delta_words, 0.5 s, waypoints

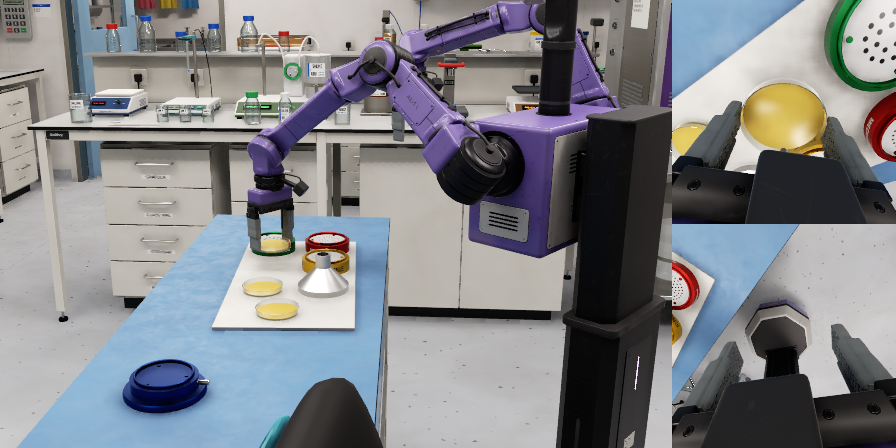R 190 338 1943, 0 100 0, 70 0 71, 94. L -150 534 1685, 0 100 0, 70 0 71, 84. Camera 606, 0 28 96, 100 1 0

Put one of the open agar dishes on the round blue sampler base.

R right 0 L left 43 up 10 near 195 tipaway 0 close 6
